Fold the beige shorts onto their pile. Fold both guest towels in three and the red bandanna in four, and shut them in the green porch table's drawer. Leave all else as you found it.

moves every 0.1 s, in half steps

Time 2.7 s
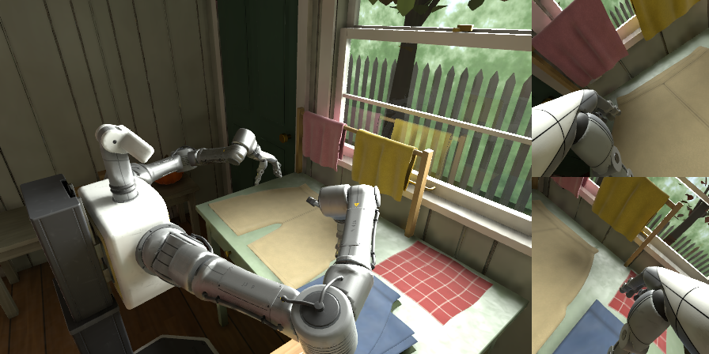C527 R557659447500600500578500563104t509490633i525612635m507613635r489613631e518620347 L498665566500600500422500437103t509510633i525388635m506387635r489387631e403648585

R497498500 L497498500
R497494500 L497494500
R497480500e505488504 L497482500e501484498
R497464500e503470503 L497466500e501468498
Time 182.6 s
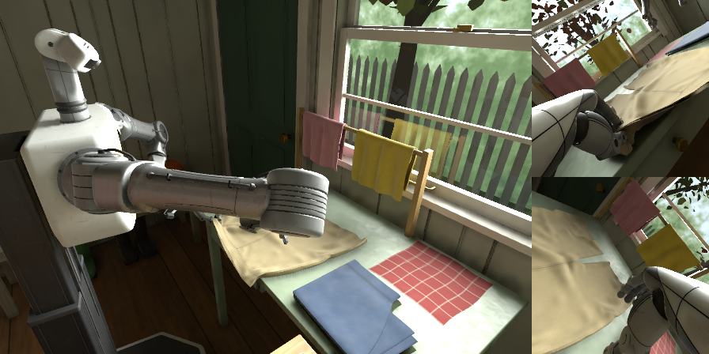C527 R515657462522597496553491584079t511504634i525598636m507598635r489599631e506570364 L442690523539592510411540479000t520445629i523432637m505440634r489443632e373618587

L505498488500506500500t502476485 B504497512
L504498485500506500500t502476485 B505497514
L504498485500506500500t502476485 B505497516
L506498487500506500500t502476485 B505496517
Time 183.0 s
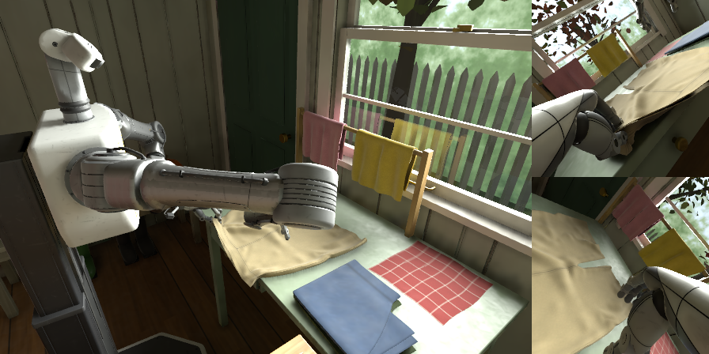C527 R516657468522597497550491586079t511504634i525598636m507598635r489599631e511570370 L442691523539592510411540480000t520445629i523432637m505440634r489443632e371619587

L504498485498508499500t502476485 B505496518
L506498484498508499500t502476485 B505496519
L506498484500508500500t502476485e517498498 B506496520
L507498482500508500500t502476485e521498499 B506496520
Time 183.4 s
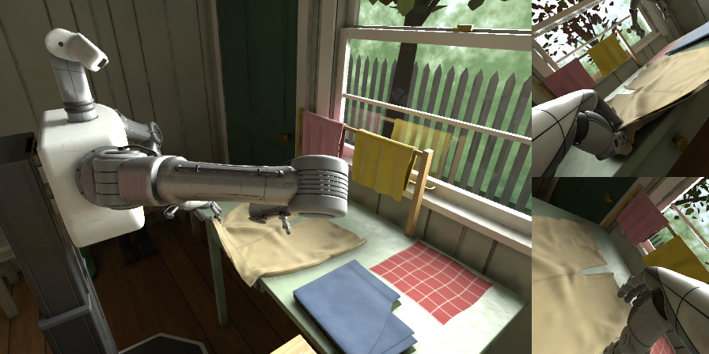C527 R516657475522597498545491589079t511504634i525598636m507598635r489599631e518570377 L442690523539592509411540479000t520445629i523432637m505440634r489443632e367619586

L507498482500508500500t502476485 B507495521
L508498481500510500500t502476485 B507495522
L508498481500510500500t502476485 B507495523
L508498481500508500500t502476485 B507495524
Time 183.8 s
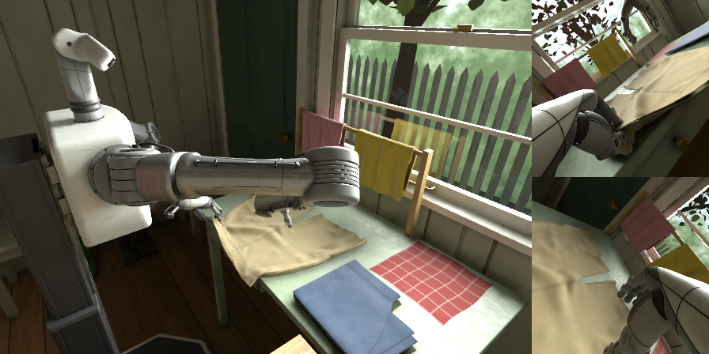C527 R518657484522598500539491592079t511504634i525598636m507598635r489599631e525570387 L442690523539592509411540480000t520445629i523432637m505440634r489443632e364619585

L507498480500508500500t502476485 B507495524
L507498480500510500500t502476485 B507495524
L508498478500510500500t502476485e520498501 B507495524
L509500479498510499500t502476485e521498499 B508495525
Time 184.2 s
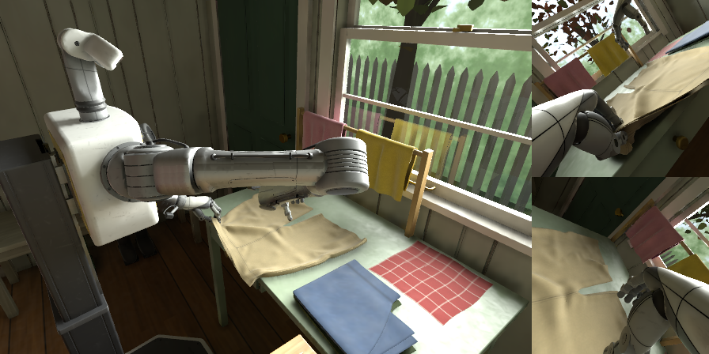C527 R517657494522597502532491594079t511504634i525598636m507598635r489599631e532570397 L442690523539592510411540479000t520445629i523432637m505440634r489443632e360620583

L509500479498510499500t502476485 B508494525
L508498481500510500500t502476485 B508494525
L508498478500510500500t502476485 B507495525
L508498478500510500500t502476485 B507495524
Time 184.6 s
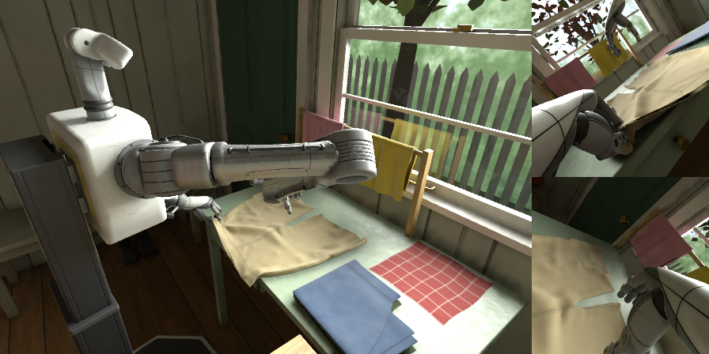C527 R517657505522598503525491597079t511504634i525598636m507598635r489599631e539570409 L442690523539592510411540479000t520445629i523432637m505440634r489443632e356620581

L507498480500510500500t502475485 B507495524
L507498480500510500500t502475485 B507495524
L508498481500510500500t502476485e519496503 B507495523
L508498481500510500500t502475485e520496504 B507495522
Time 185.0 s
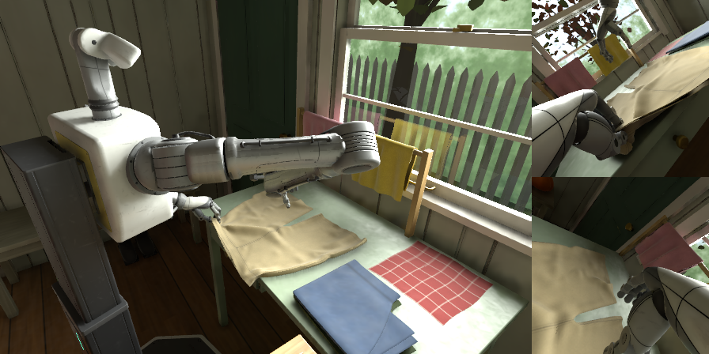C527 R515657514522597505518491598079t511504634i525598636m507598635r489599631e544570420 L441690523539592510411540479000t520445629i523432637m505440634r489443632e353620579

L508498481498508499500t502475485e517498501 B507495522
L507498482498508499500t502475485 B506495521
L506498484500508500500t502475485 B506496520
L506498484500508500500t502475485 B506496519
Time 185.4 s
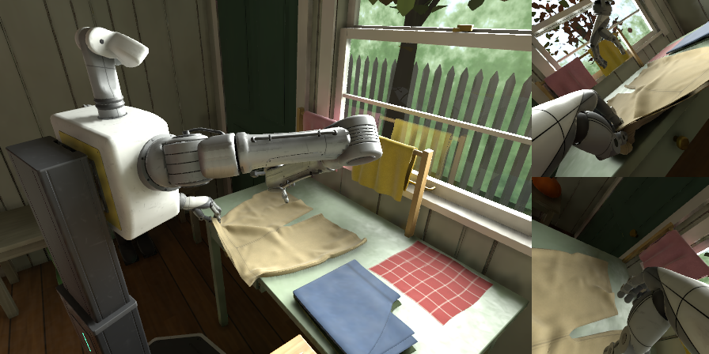C527 R514657522521598506512491599079t511504634i525598636m507598635r489599631e548570431 L441690523539591510411540479000t520445629i523432637m505440634r489443632e350621577

L506498484500508500500t502475485 B506496518
L506498487500506500500t502475485 B505496517
L506498487500506500500t502475485 B505497516
L504498485500506500500t502475485 B504497515
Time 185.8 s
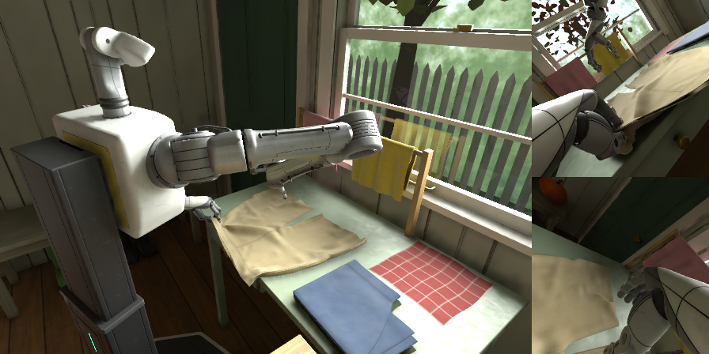C527 R512657530521598507506491599079t511504634i525598636m507598635r489599631e551570440 L441690524539592510411540478000t520445629i523432637m505440634r489443632e348621576

L503498487500506500500t502475485 B504497514
L503498490t502475485 B504497512
L502498491500504500500t502475485 B503498510
L502500491500504500500t502475485 B502498509
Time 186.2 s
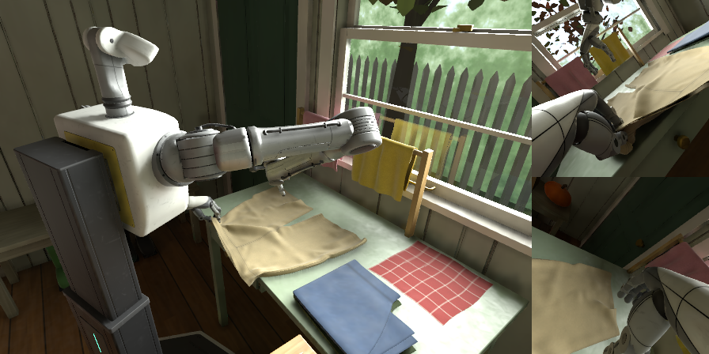C527 R510657534521597508503491600079t511504634i525598636m507598635r489599631e553570446 L441690524539592510411540478000t520445629i523432637m505440634r489443632e346621575

L501500493t502475485 B502498508
L501498493500502500500t502475485 B502499506
Lt502475485e509494505 B502499504
L500498497500502500500t502475485 B501499503
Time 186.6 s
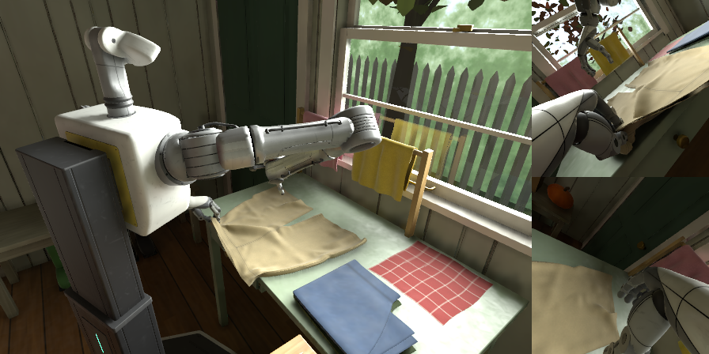C527 R509657537521597508501491600079t511504634i525598636m507598635r489599631e554570450 L441690524539592510411540478000t520445629i523432637m505440634r489443632e346621574

Lt502475485
Lt502475485
Lt502475485
Lt502475485
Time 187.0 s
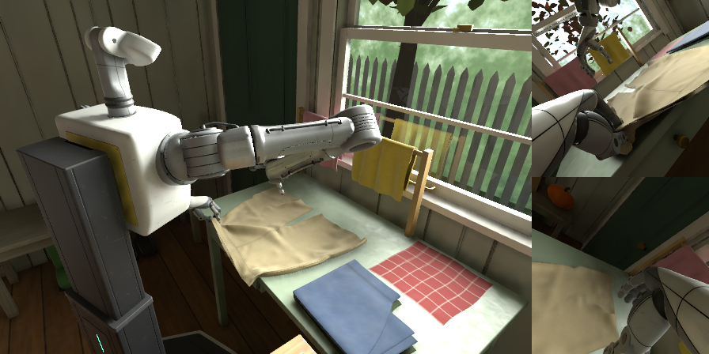C527 R509657537521597509500491600079t511504634i525598636m507598635r489599631e554570450 L441690524539592510411540478000t520445629i523432637m505440634r489443632e346621574

Lt502475485
Lt502475485
Lt502475485
Lt502475485
Lt502475485
Lt502475485
Lt502475485
R499502510500498500500 Lt502475485
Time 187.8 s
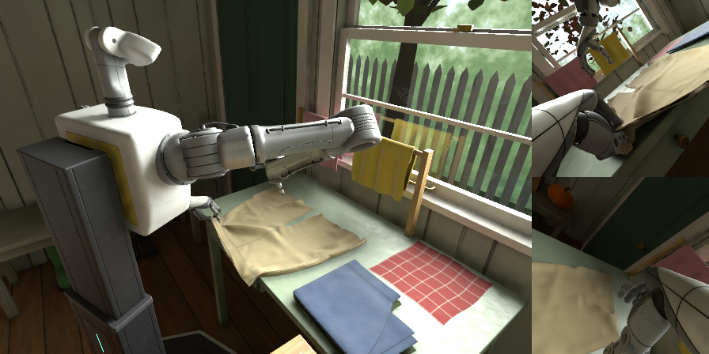C527 R509657537521597509500491600079t511504634i525598636m507598635r489599631e554570450 L441690524539592510411540478000t520445629i523432637m505440634r489443632e346621574

R499510526499496502500 Lt502475485
R499516541496496502500 Lt502475485
R500518552496496502500 Lt502475485
R501520561499496502500 Lt502475485
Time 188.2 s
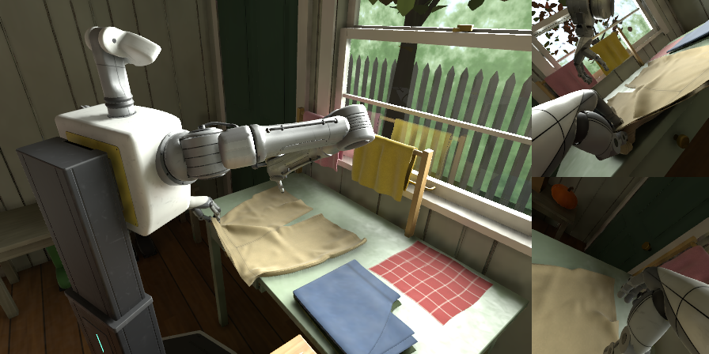C527 R509661547519598506497494600079t511504634i525598636m507598635r489599631e552571457 L441690524539592510411540478000t520445629i523432637m505440634r489443632e346621574

R502522567499494502500e481512554 Lt502475485
R501526571499494502500e477512562 Lt502475485
R500526575499496502500 Lt502475485
R500528578499496502500 Lt502475485
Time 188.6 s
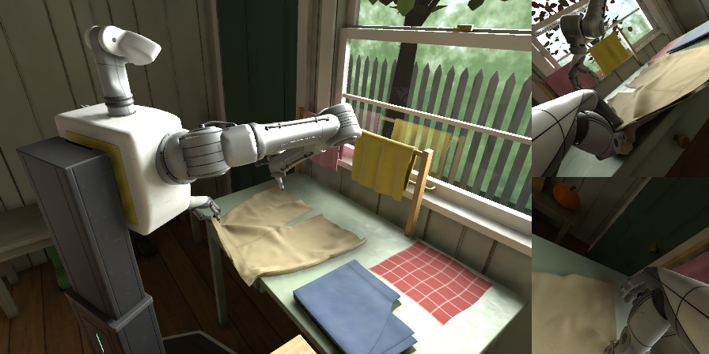C527 R510667563517598505494496600079t511504634i525598636m507599635r489599631e547574469 L441690524539592510411540478000t520445629i523432637m505440634r489443632e346621574

R501530579499496502500 Lt502475485
R501530579499494502500 Lt502475485
R501530577499494502500e456520565 Lt502475485
R502532572499496502500e453522562 Lt502475485
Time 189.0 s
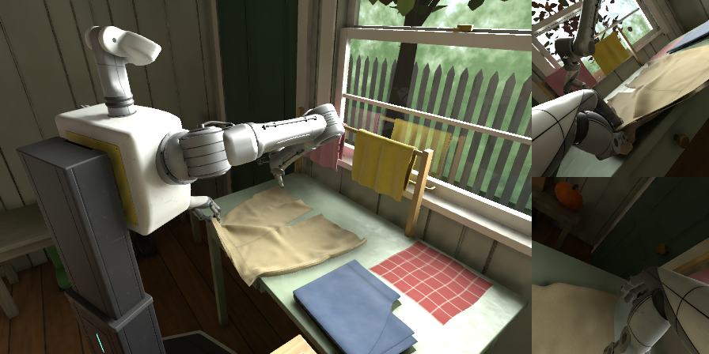C527 R510673578516599503490499599079t511504634i525598636m507599635r489599631e538578483 L441690524539592510411540478000t520445629i523432637m505440634r489443632e346621574

R503532568499496502500e451524558 Lt502475485
R503530559499496502500e450524557 Lt502475485
R500528552500496500500e451524550 Lt502475485
R501528540e457526539 Lt502475485
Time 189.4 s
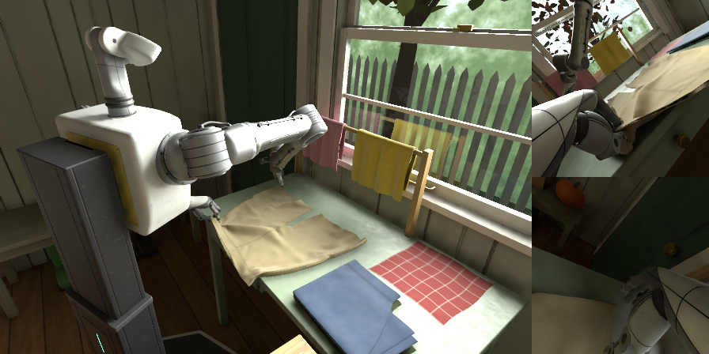C527 R511681592514599501487501599079t511504634i525598636m507599635r489599631e528581495 L441690524539592510411540478000t520445629i523432637m505440634r489443632e346621574

R499532526 Lt502475485
R499532517 Lt502475485
R501532514 Lt502475485
R501530511502498501500 Lt502475485
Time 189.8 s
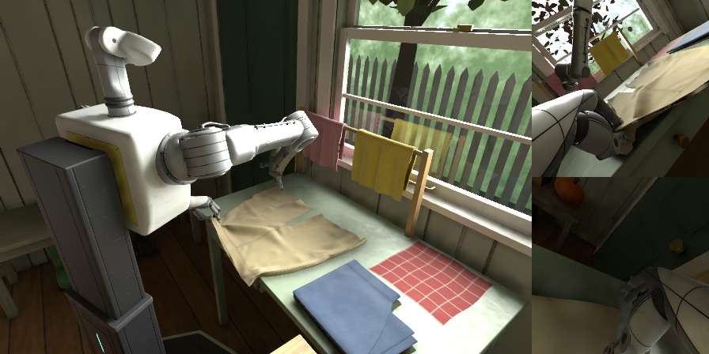C527 R511689598514599501487500599079t511504634i525598636m507599635r489599631e522588500 L441690524539592510411540478000t520445629i523432637m505440634r489443632e346621574

R501530508 Lt502475485
R499522504501500498500 Lt502475485
R498518499 Lt502475485
R500514497 Lt502475485
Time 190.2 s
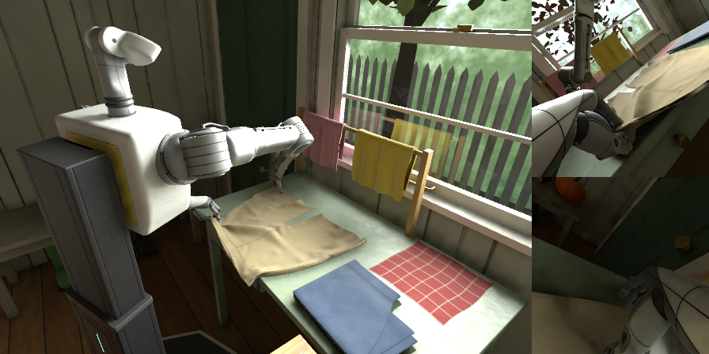C527 R510693599514599502486500599079t511504634i525598636m507599635r489599631e519593501 L441690524539592510411540478000t520445629i523432637m505440634r489443632e346621574

R500510497 Lt502475485
R498508496 Lt502475485
R498508496 Lt502475485
Lt502475485
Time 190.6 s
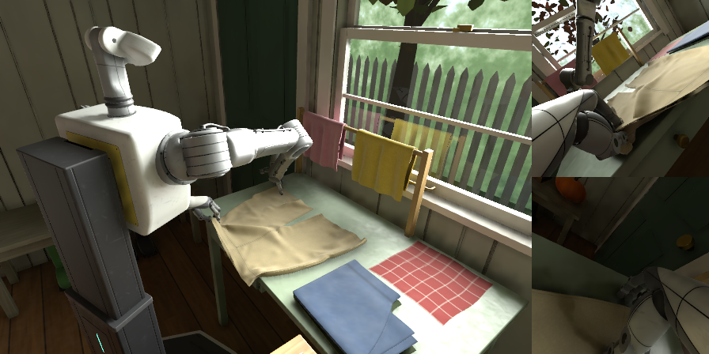C527 R511696600514599502486500599079t511504634i525598636m507599635r489599631e518595501 L441690524539592510411540478000t520445629i523432637m505440634r489443632e346621574

R501502496 Lt502475485
Lt502475485
Rt500498500m500499500r500499500 Lt502475485
Rt500502500i500498500m500498500r500498500 Lt502475485
Rt500503500r500495500 Lt502475485
Rt500516500i499491501m500496500r500495500 Lt502475485
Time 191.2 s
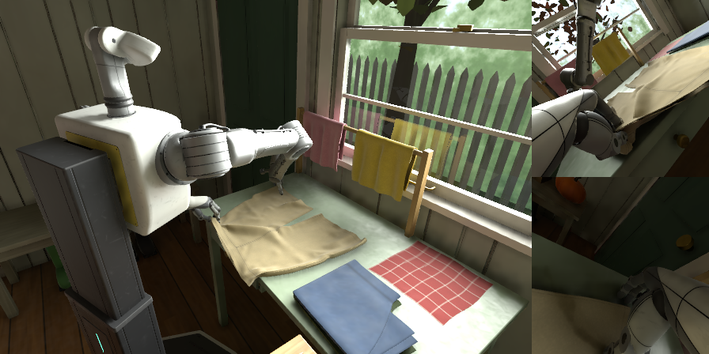C527 R511696600514599503486499599077t511504634i525598635m507597635r489597631e518596501 L441690524539592510411540478000t520445629i523432637m505440634r489443632e346621574

R499502494t501528498i499484500m500492499r500496500 Lt502475485
Rt501527497i499482499m500491499r500496500 Lt502475485
Rt498488499i500504499m500503500r500503500 Lt502475485
Rt496474500i501512500 Lt502475485
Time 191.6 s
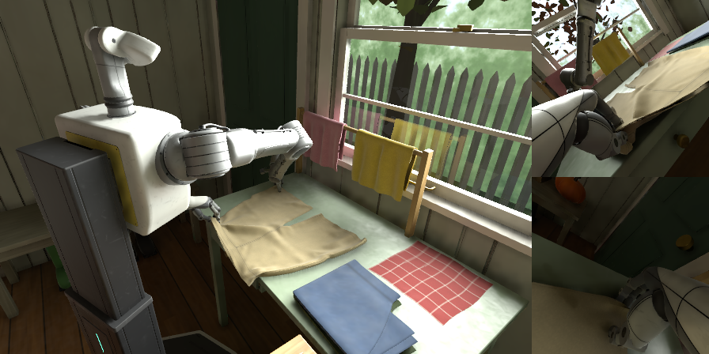C527 R511696600514599503486499599046t515526633i524585635m507590635r489592631e518596501 L441690524539592510411540478000t520445629i523432637m505440634r489443632e346621574

Rt495471499i501515500 Lt502475485
Rt497483498i501510499 Lt502475485
Rt499496499i500504499m500499500r500499500 Lt502475485
Rt501506501i500497500m500498500r500498500 Lt502475485
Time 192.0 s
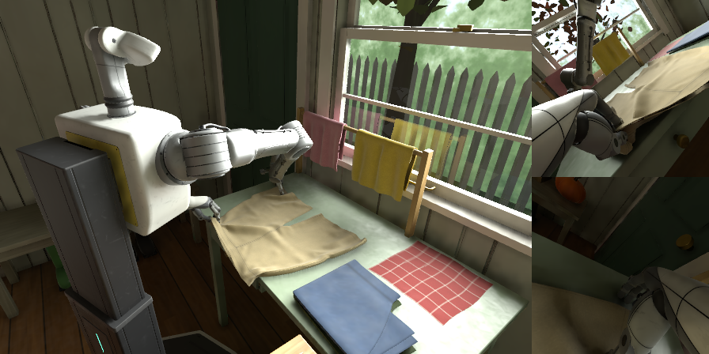C527 R511696600514599502486499599084t510497632i525598635m507596635r489596631e518596501 L441690524539592510411540478000t520445629i523432637m505440634r489443632e346621574

Rt501508501i500495501 Lt502475485
Rt501507501 Lt502475485
Rt501506500m500499500 Lt502475485
Rt500505500i500495500m500498500r500496500 Lt502475485
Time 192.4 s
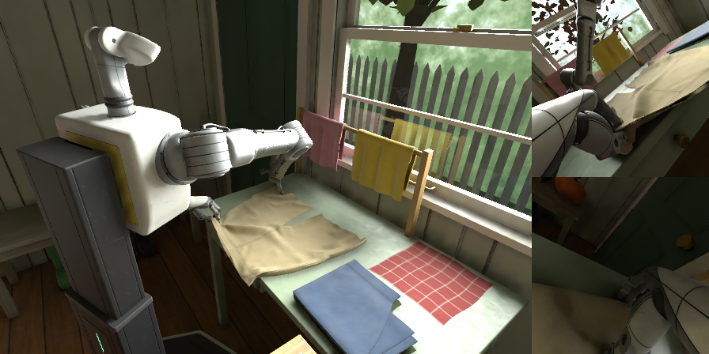C527 R511696600514599503486499599074t511505634i525597635m507594635r489594631e518596501 L441690524539592510411540478000t520445629i523432637m505440634r489443632e346621574

Rt500513500i500490500m500495500r500494500 Lt502475485
Rt501520499i499485500m500492499r500494500 Lt502475485
Rt501515499r500494500 Lt502475485
Rt500508499i500490499m500493499r500493500 Lt502475485
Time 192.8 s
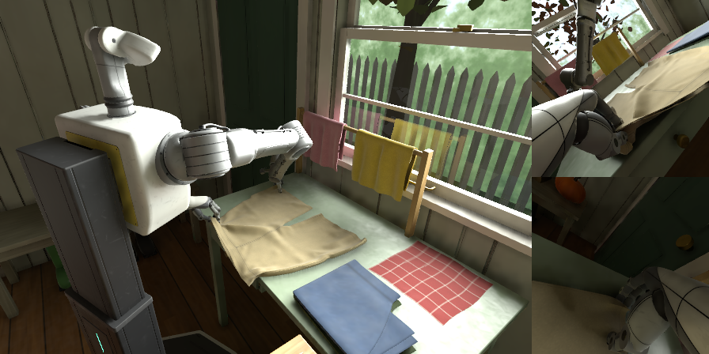C527 R511696600514599503486499599047t514523633i524586635m507586634r489587631e518596501 L441690524539592510411540478000t520445629i523432637m505440634r489443632e346621574

Rt499502500i501493500m500494501r500492500 Lt502475485
Rt499499500i501496500m500497501r500496500 Lt502475485
Rt499495501i500501501m500502501r500502500 Lt502475485
Rt498491501i500505500m500506500r500507500 Lt502475485
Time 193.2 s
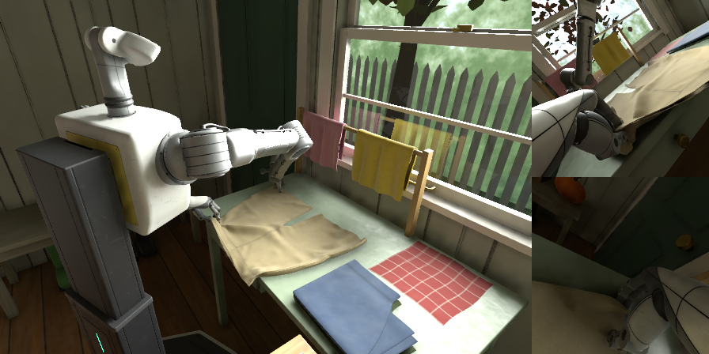C527 R511696600514599503486499599044t514522633i524583635m507582635r489581631e518596501 L441690524539592510411540478000t520445629i523432637m505440634r489443632e346621574

Rt498491500m500506500r500507500 Lt502475485
Rt499492500i501506500 Lt502475485
Ri501506500 Lt502475485
Rt499496500i501507500 Lt502475485
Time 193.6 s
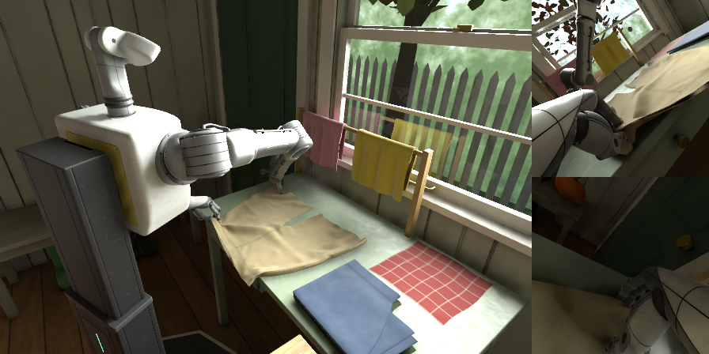C527 R511696600514599502486500599057t512513634i524585635m507588635r489588631e518596501 L441690524539592510411540478000t520445629i523432637m505440634r489443632e346621574

Rt500500501i501503501m500499500r500499500 Lt502475485
Rt500502500i500500501r500497500 Lt502475485
Rt501511499i500495500m500497499r500494500 Lt502475485
Rt501520497i499490499m500495499 Lt502475485
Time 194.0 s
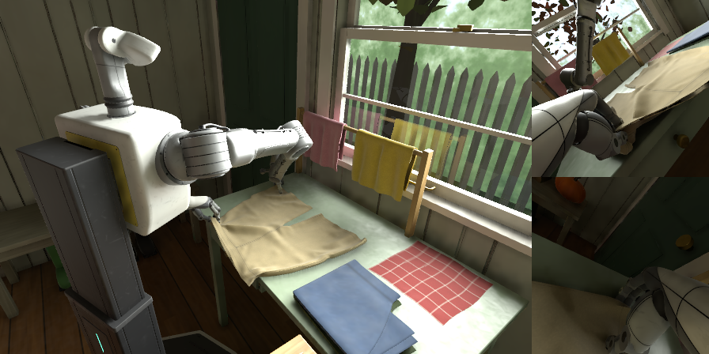C527 R511696600514599503486499599051t513519634i525585635m507586635r489584631e518596501 L441690524539592510411540478000t520445629i523432637m505440634r489443632e346621574

Rt502525495i499485498m500493499r500496500 Lt502475485
Rt501523495i499484498m500491499r500495500 Lt502475485
Rt500511498m500493500r500493500 Lt502475485
Rt498501501i500495500m500494500r500492500 Lt502475485
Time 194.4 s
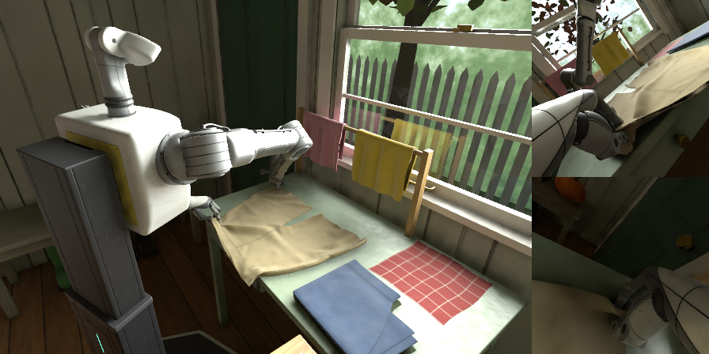C527 R511696600514599502486500599015t518542630i523569633m507576634r489577631e518596501 L441690524539592510411540478000t520445629i523432637m505440634r489443632e346621574

Rt498495502i501499500r500493500 Lt502475485
Rt498494502i501501501r500497500 Lt502475485
Rt498490502i501504501m500501501r500502500 Lt502475485
Rt498487502i501508501m500503501r500505500 Lt502475485
